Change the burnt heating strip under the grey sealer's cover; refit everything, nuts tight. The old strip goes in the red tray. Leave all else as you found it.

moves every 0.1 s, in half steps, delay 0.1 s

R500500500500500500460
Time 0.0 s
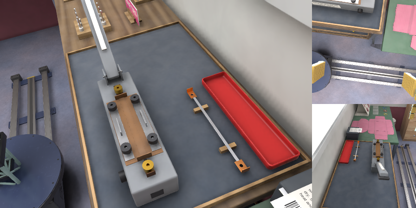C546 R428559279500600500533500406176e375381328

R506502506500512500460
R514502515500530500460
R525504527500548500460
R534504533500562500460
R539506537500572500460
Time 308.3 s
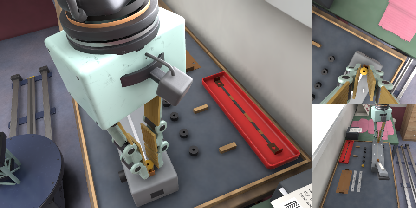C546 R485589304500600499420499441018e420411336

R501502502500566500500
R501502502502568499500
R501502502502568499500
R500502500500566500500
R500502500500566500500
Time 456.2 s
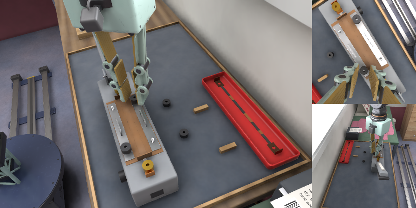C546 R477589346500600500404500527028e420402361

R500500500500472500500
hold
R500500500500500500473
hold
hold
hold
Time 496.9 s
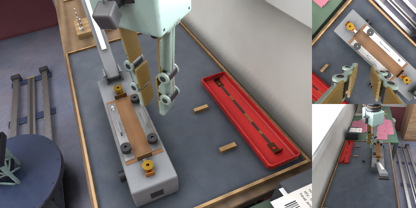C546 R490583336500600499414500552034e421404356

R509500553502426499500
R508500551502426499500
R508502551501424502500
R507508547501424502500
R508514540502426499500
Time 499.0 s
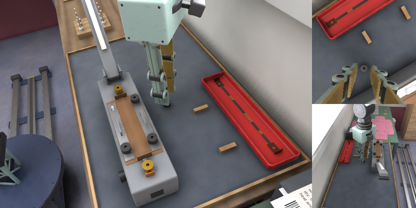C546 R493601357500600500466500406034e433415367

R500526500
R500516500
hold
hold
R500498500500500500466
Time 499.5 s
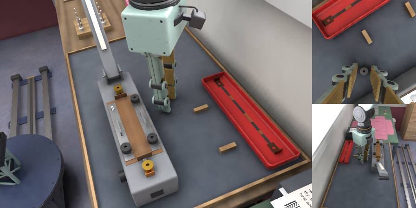C546 R493606357500600500466500406034e436419367

hold
R500500500
hold
hold
hold
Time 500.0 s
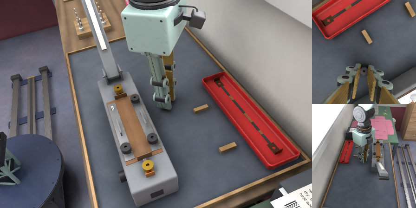C546 R493606357500600500466500406018e436418367

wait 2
R500490500500498500500
R500482500500492500500
R500472500500474500500
R500466500500454500500
R500458500500438500500
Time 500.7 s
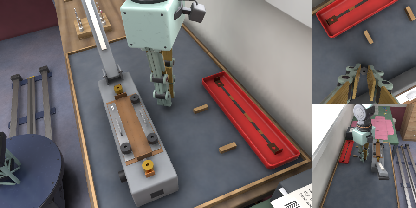C546 R493602357500600500474500403018e434416367

R500456500500428500500
R500454500500424500500
R499456498501426502500
R495460496499426503500
R491466494498426501500
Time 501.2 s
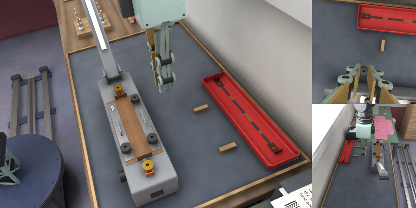C546 R493591357501600500537500407018e428408368

R483472491500426500500
R478478487500424500500
R473484486501424502500
R467492485501426502500
R463496481500426500500
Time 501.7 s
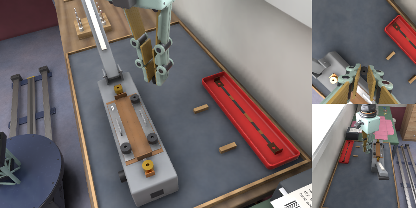C546 R488584354500600500588500452018e422402367

R460500477498426501500
R459502478498426501500
R459502478499424503500
R459500478498422501500
R459500478498424501500
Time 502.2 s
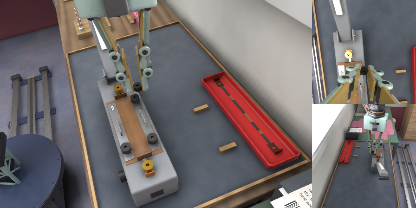C546 R479584349501600500599499512018e417399363

R459500478498426501500
R459502478499426503500
R463502481501432502500
R469504484501444502500
R480508491498464501500
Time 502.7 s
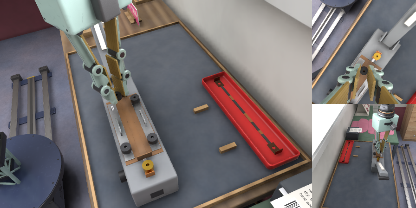C546 R467584343501600500564499577018e413396359

R492512495498484501500
R499508498
hold
hold
hold
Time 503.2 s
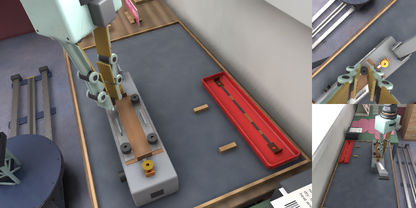C546 R465586341500600500550500586018e413396357

hold
R500502500
R500506500
R500510500
R498512501
R498512501
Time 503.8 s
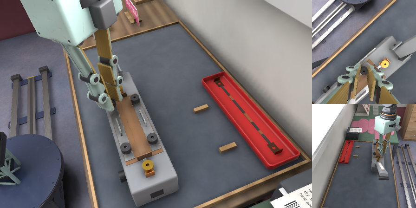C546 R465587341500600500550500586018e413397357

R500510500
R502506499
hold
R500502500
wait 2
R500502500500534500500
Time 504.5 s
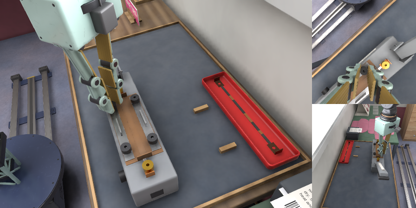C546 R465589342500600500550500586018e415398357

R500502500500568500500
R500502500500582500500
R500502500500584500500
R500502500500584500500
R500502500500584500500
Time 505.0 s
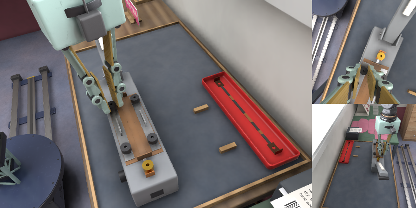C546 R465589342500600500588500548018e415398357

R500502500500584500500
R500502500501584502500
R500502500500584500500
R500502500500584500500
R500502500500584500500
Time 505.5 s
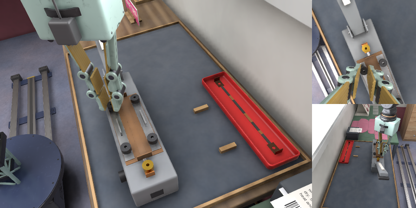C546 R465589342500600500596500473018e415398357

R500502500502584499500
R500502500502584499500
R500502500500584500500
R500502500500584500500
R500502500500584500500
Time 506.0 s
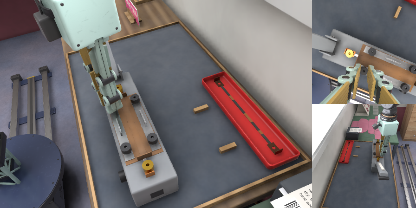C546 R465589342501600500551500414018e415398357

R500502500500584500500
R500502500500584500500
R500502500500584500500
R500502500500584500500
R500502500502582499500
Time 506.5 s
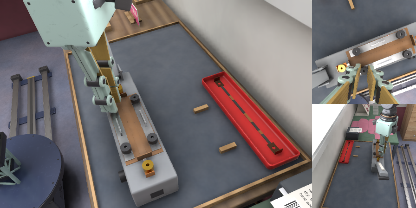C546 R465589341500600500476500403018e415398357

R500502500502582499500
R500502500500584500500
R500502500501584502500
R500502500502584499500
R500502500502584499500
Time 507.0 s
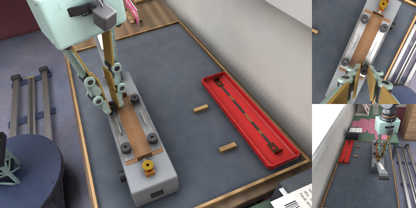C546 R465589341500600500415500447018e415398357

R500502500500584500500
R500502500500582500500
R500502500500582500500
R500502500500582500500
R500502500502584499500
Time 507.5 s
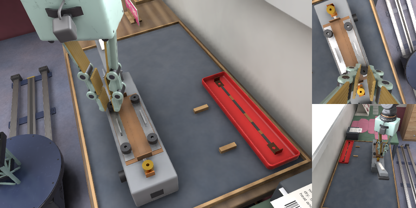C546 R465589341500600500402500520018e415398357

R500502500502584499500
R500502500500582500500
R500502500500582500500
R500502500500584500500
R500502500502584499500
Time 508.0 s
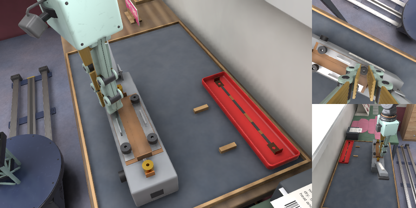C546 R465589341500600499444500583018e415398357

R500502500500584500500
R500502500500572500510
R500502500500542500500
hold
hold
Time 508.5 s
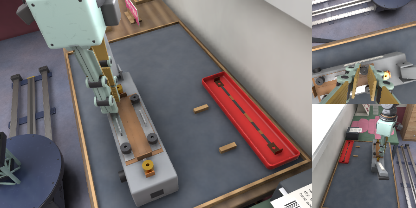C546 R465589341500600500505500600027e415398357

R500500500500490500500
R502498499500460500500
R503496501500432500500
R500496500500418500500
R500500500500418500500
